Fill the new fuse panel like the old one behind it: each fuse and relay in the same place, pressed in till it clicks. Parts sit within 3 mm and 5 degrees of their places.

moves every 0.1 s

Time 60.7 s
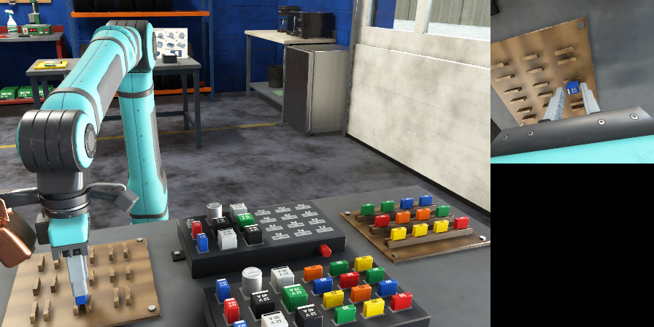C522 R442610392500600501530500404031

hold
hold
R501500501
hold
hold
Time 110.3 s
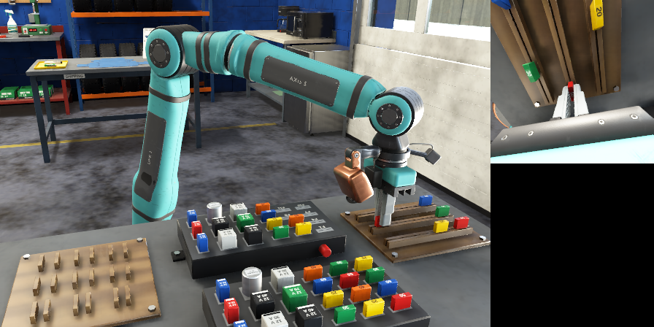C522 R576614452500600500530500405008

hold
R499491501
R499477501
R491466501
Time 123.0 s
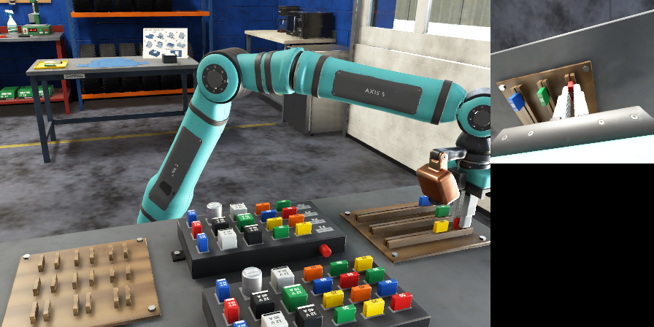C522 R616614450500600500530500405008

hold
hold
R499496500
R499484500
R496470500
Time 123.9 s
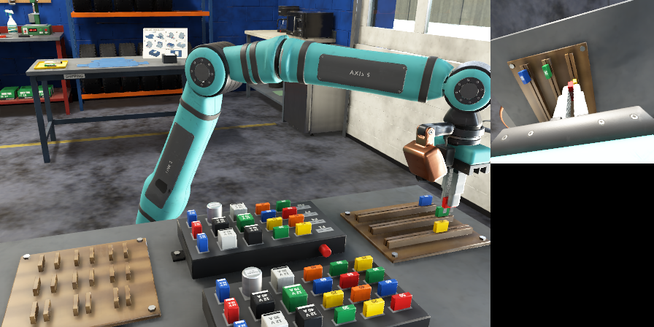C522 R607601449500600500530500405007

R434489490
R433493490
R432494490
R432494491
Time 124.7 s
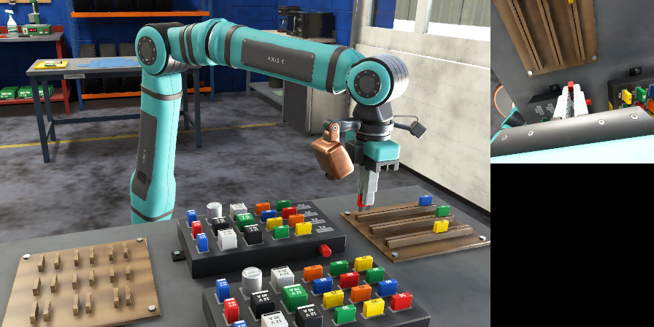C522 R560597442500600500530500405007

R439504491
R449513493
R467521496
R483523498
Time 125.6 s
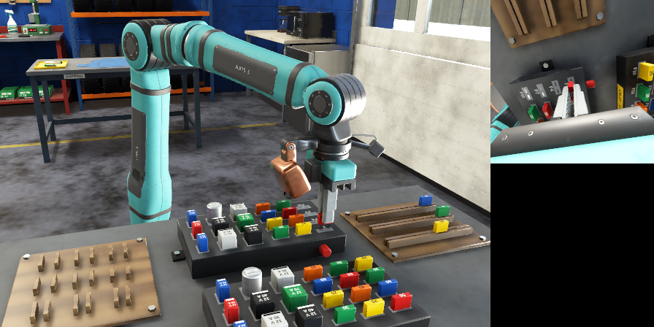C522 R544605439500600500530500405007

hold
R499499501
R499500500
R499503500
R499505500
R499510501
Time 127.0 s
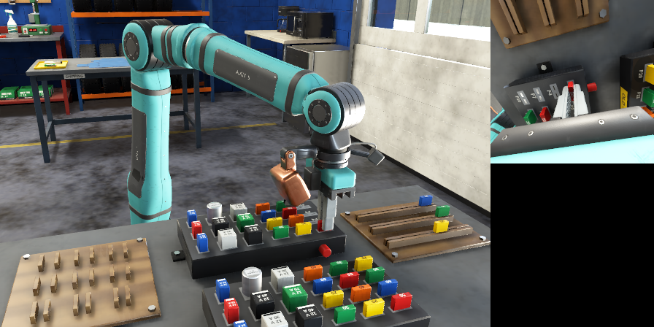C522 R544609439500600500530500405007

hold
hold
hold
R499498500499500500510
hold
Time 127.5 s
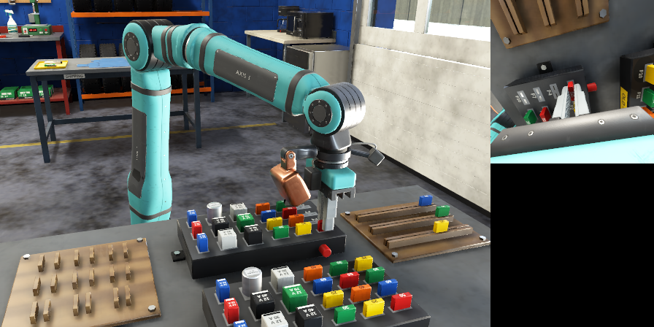C522 R544609439500600500530501405009

R499499501
R500497501
R501485502
R506472505
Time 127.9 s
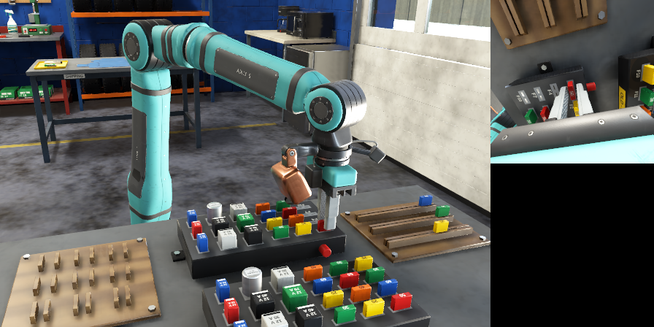C522 R545607439500600500530500405017

R520470514
R537478524
R549490531
R555497534
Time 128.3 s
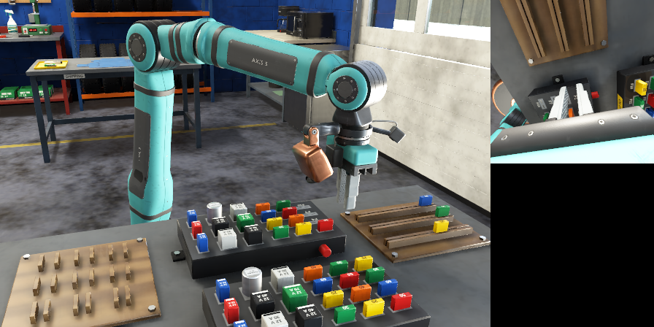C522 R555600445500600500530500405017

R556500534
R556501535
R556502535
R556502535
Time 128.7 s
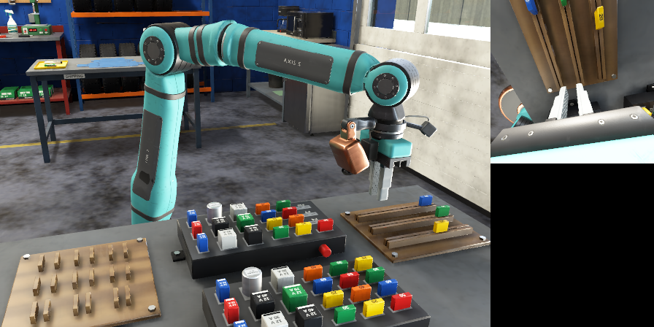C522 R576601458499600499530500405017

R556502535
R556502535
R556503535
R555505534
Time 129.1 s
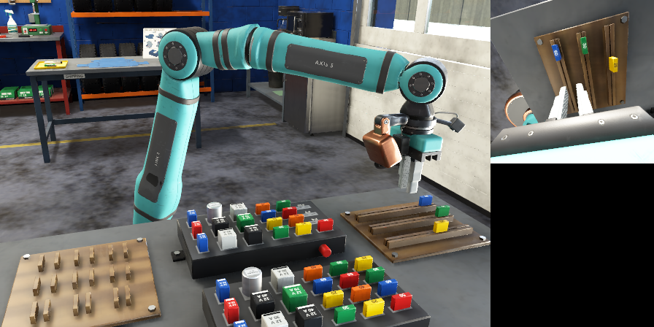C522 R595603469499600499530500405017

R547514530
R537523524
R522528514
R510527507
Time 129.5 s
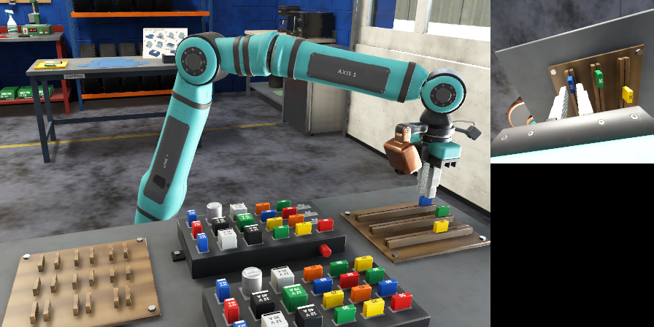C522 R607610476499600500530500405017

R502517502
R499508501
hold
hold
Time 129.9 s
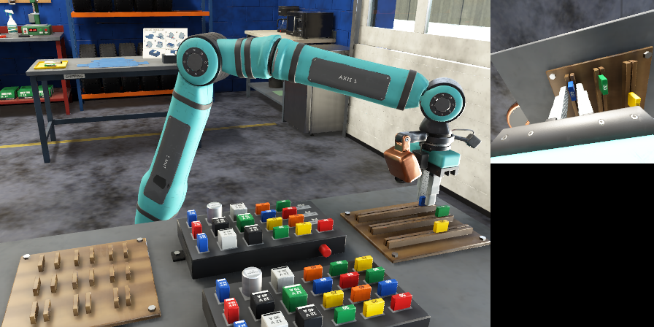C522 R608614476500600500530500405017

hold
R499498501500500499482
hold
hold
R498499500500500500500
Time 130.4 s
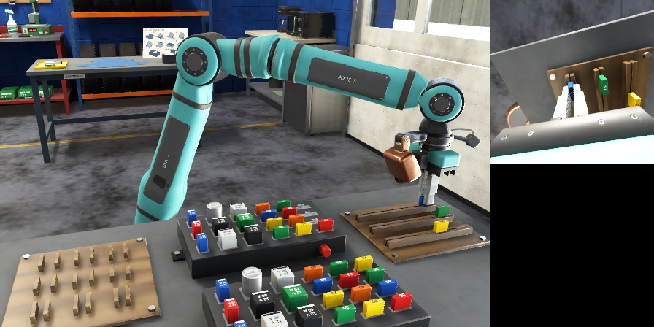C522 R608614476500600500530500405008

R498496500
R499484501
R497470500
R484462495
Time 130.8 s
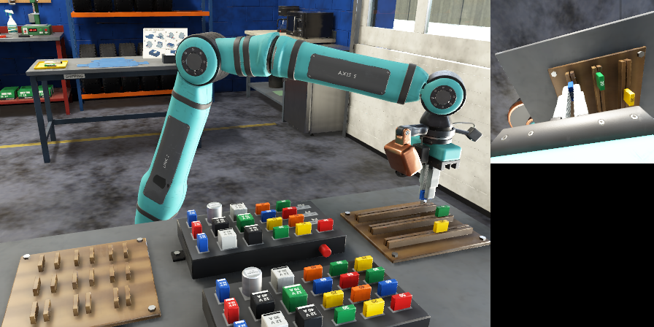C522 R607608476500600500530500405007

R469463487
R453471480
R444481476
R440489474
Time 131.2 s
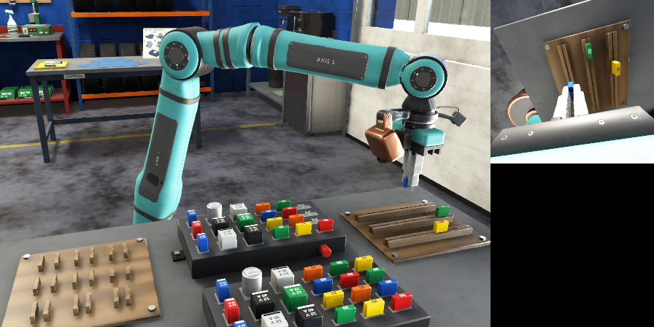C522 R593600470501600500530500405007

R438493474
R437494474
R437494473
R437494473
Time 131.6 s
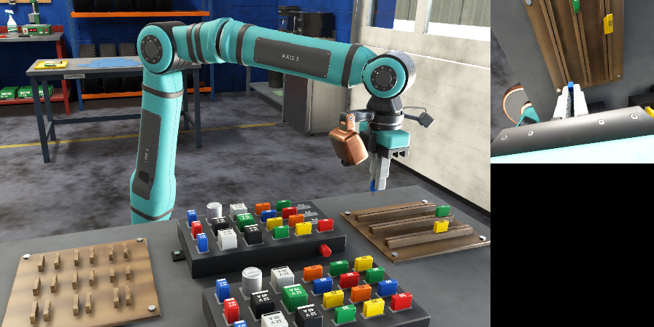C522 R572598461501600500530500405007

R437494473
R437495473
R438497474
R444505476
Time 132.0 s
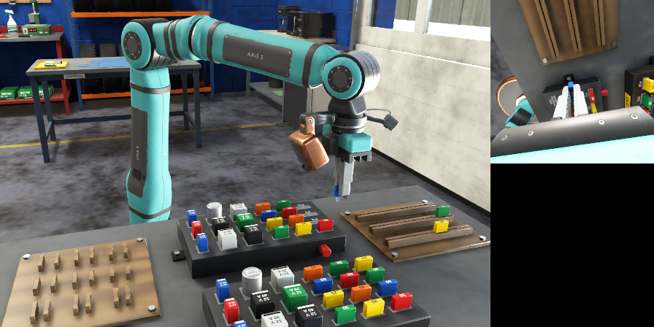C522 R554597453501600500530500405007

R453514480
R469521487
R484523494
R494517499
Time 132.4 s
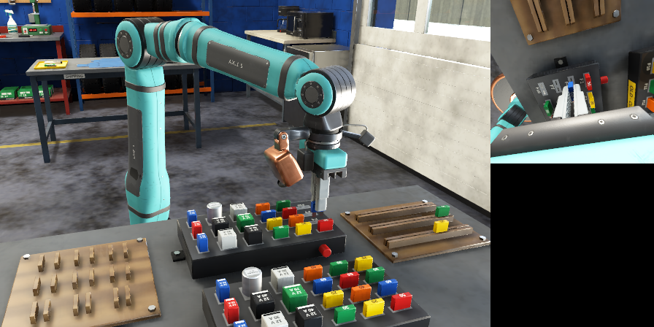C522 R542603447500600500530500405007

hold
hold
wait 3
R500500501
R500502501
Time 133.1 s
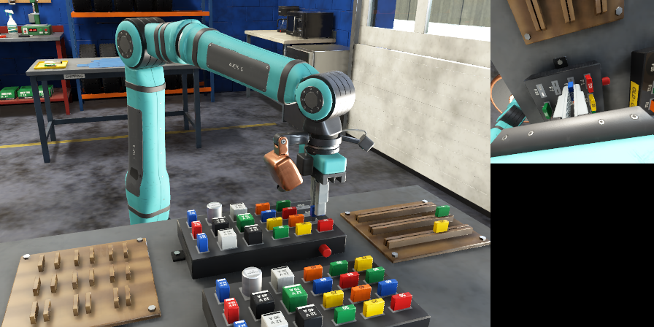C522 R542606447500600500530500405007

R500506501
R499510500
R499513500
R499515500
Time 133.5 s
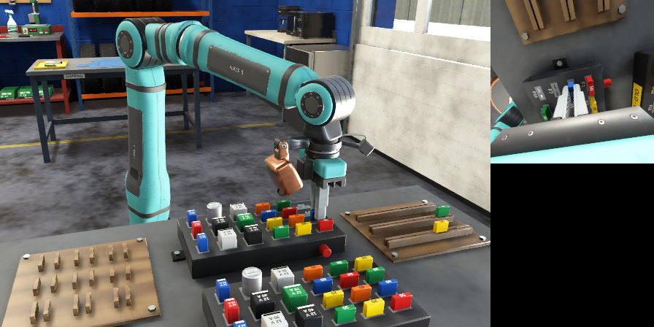C522 R542608447500600500530500405007

R499514500
R499512500
R499509500
R499503500
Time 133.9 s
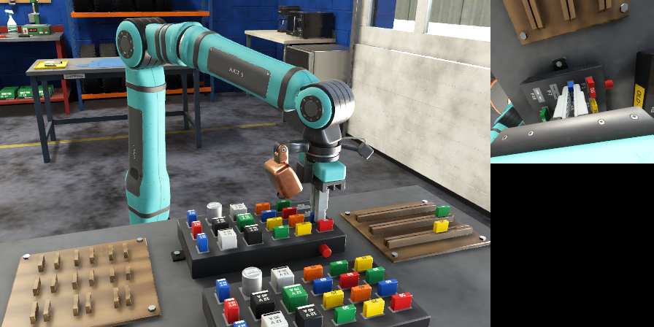C522 R542609447500600500530500405007

R499498500
R499496500
hold
hold
hold
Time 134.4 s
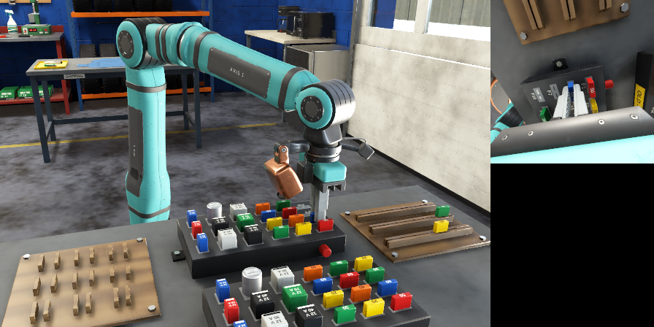C522 R542609447500600500530500405007

R499497500499500500510
R499498500
hold
R500498501
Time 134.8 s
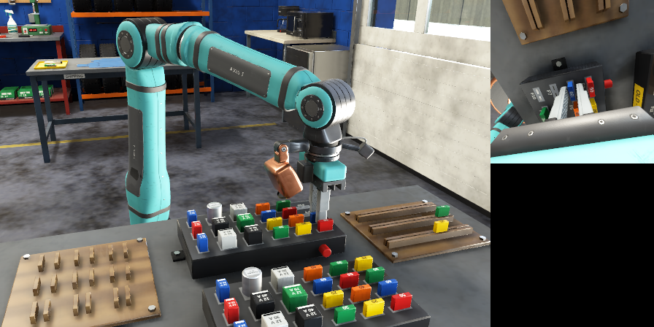C522 R542609447500600500530500405017

R501485502
R506472503
R522470506
R541478510
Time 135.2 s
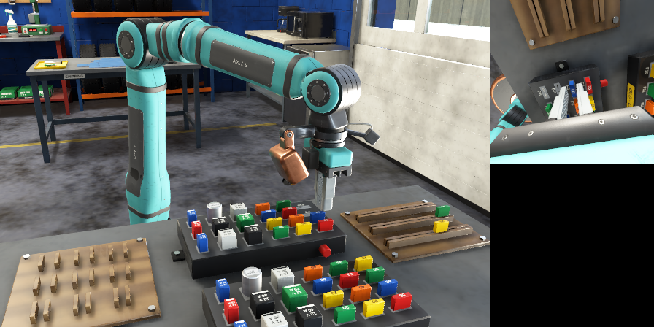C522 R546602448500600499530499405017

R555490513
R561497516
R562500516
R563501516
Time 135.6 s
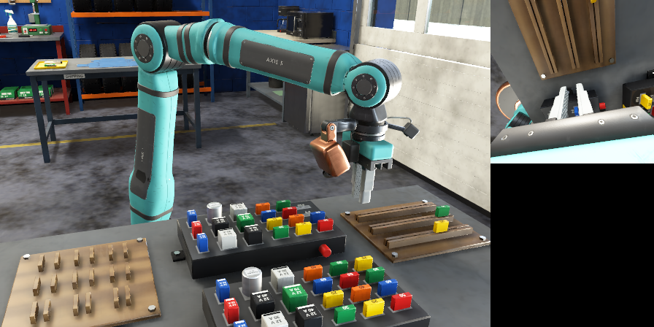C522 R564601452499600499530500405017

R563501516
R563502516
R562502516
R562502516
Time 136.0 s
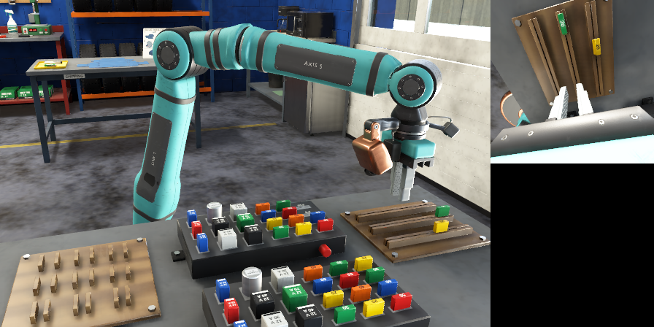C522 R588602458499600499530500405017

R562503516
R561506515
R552515513
R540523510
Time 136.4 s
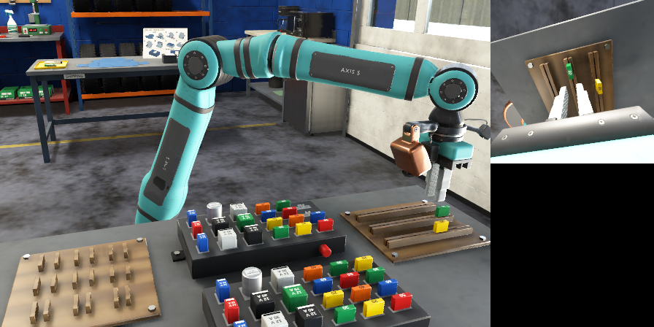C522 R606604462499600499530500405017

R523527507
R510526504
R502517502
hold
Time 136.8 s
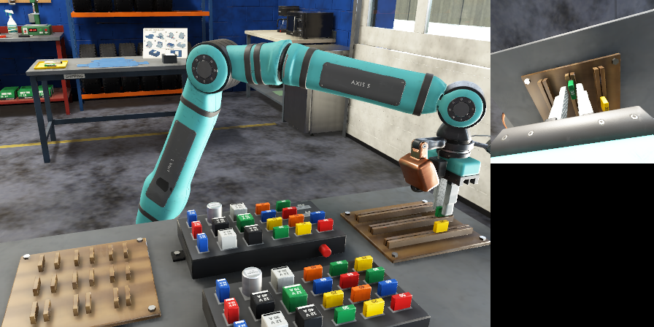C522 R612613463500600500530500405017

hold
hold
hold
R499498500500500500482
hold
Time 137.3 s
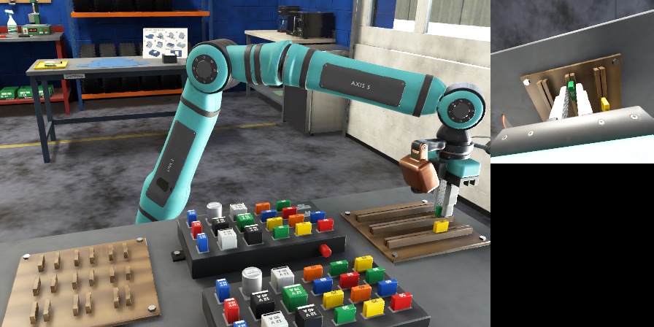C522 R612614463500600500530500405016

hold
R499499501
R499491501
R499477501
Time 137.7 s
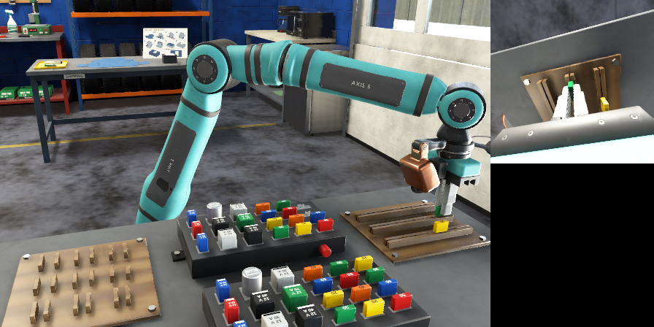C522 R612613463500600500530500405007

R490465500
R474460498
R456466496
R443476494
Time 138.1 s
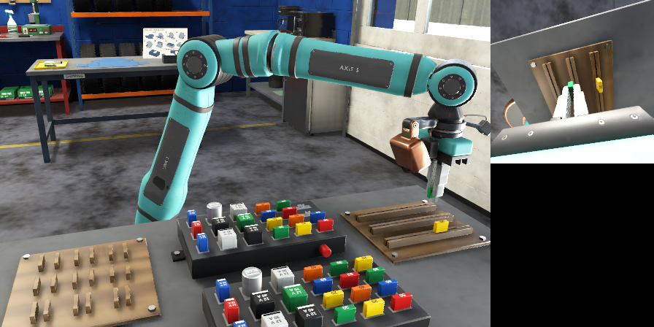C522 R605602463500600500530500405007

R435486493
R433492493
R431494493500500500500
R431494494
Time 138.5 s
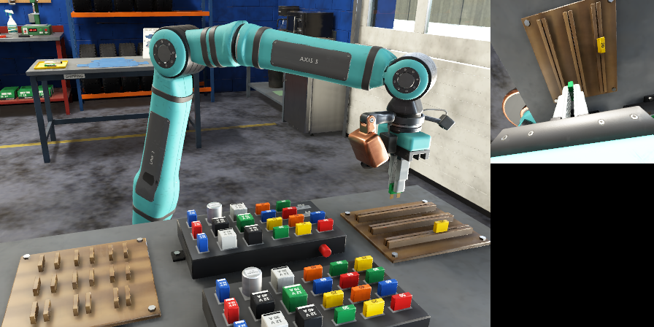C522 R584599460500600500530500405007

R431494493
R431494493
R431494493
R431495493
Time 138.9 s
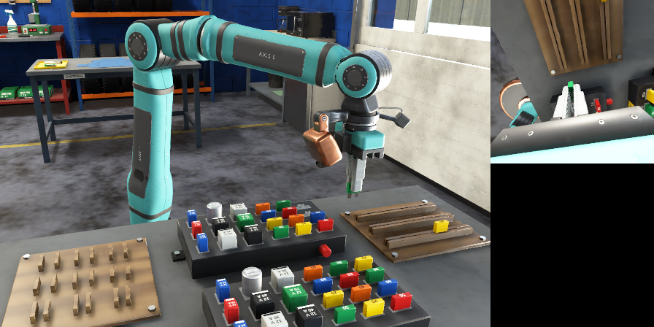C522 R561597458501600500530500405007

R435500494
R442509494
R457518496
R475523498
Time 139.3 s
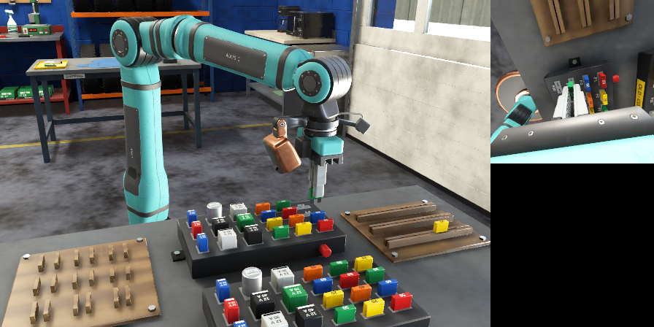C522 R542600456501600500530500405007

R489521500
R496513501
hold
hold
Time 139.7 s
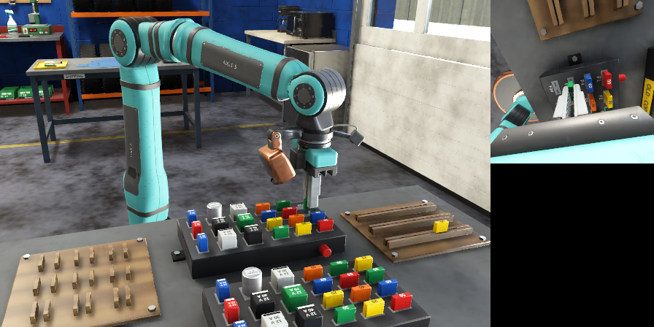C522 R539605455500600500530500405007

hold
R499502501
R499506501
R499511500
R499513500
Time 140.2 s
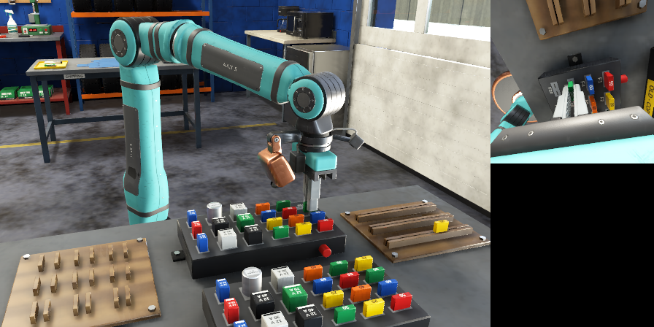C522 R539608455500600500530500405007

R499514500
R499515500
hold
R500510500
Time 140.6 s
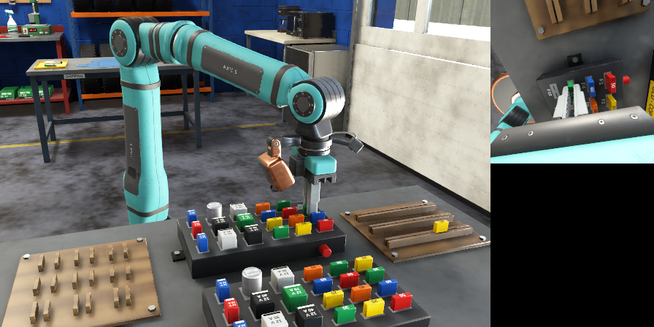C522 R539609455500600500530500405008

R500504500
R500498500
R499497500
hold
hold
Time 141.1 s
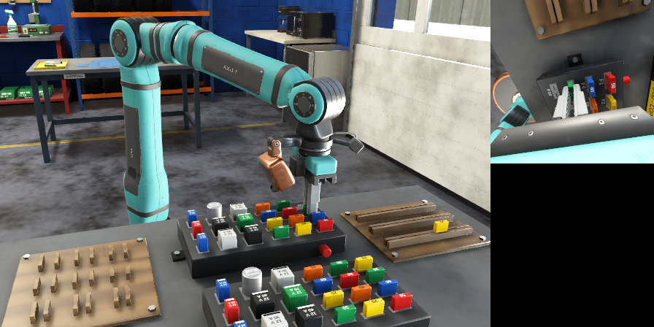C522 R539609455500600500530500405007

hold
R499498501499500500510
R499499500
hold
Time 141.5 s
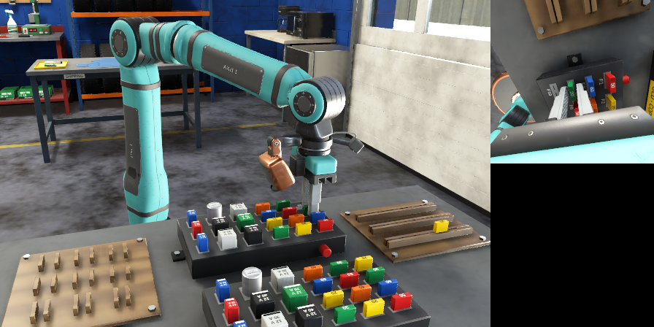C522 R539609455500600500530500405017

R500497501
R502484501
R508471500
R526470497
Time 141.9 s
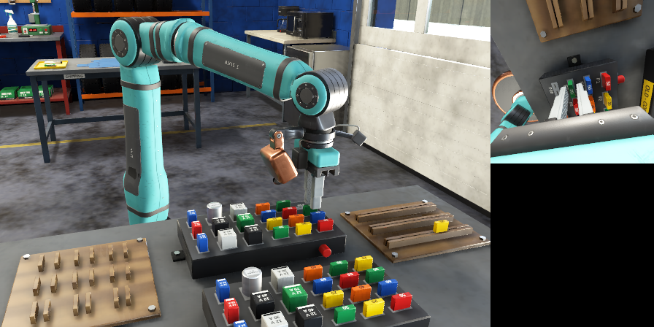C522 R540605455500600499530500405017

R545479494
R560491492
R567498492
R568501492
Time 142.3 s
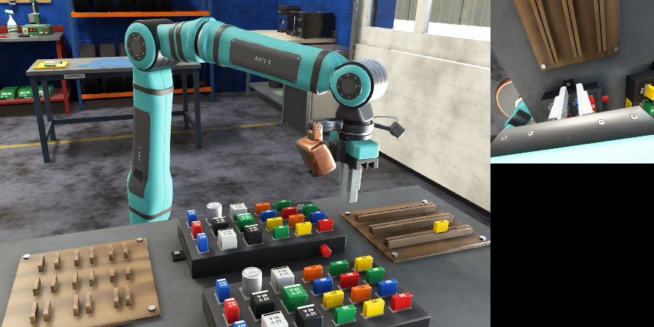C522 R560601452499600500530500405017

R568502492
R567503492
R568503492
R567504492
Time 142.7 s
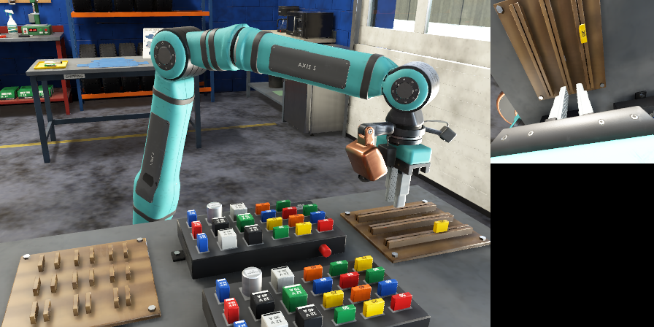C522 R583602449499600500530500405017

R566506492
R557514493
R545523495
R527528497
